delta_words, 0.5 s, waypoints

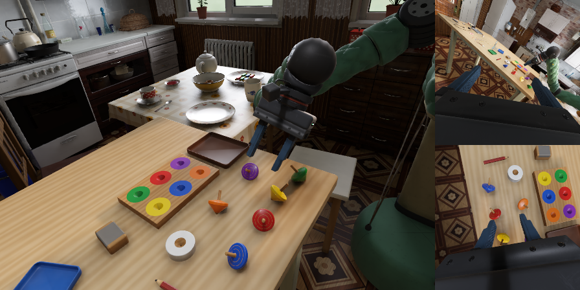R 73 333 450, -45 86 -24, -76 -23 61, 51. L 517 253 156, -98 10 16, 13 -30 94, 110. Camera 1292, -4 54 84, 100 8 0

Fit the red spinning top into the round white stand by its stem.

R left 3 down 22 near 47 tipaway 18 cw 4 tipright 10 close 9 L right 1 up 1 tipaway 0
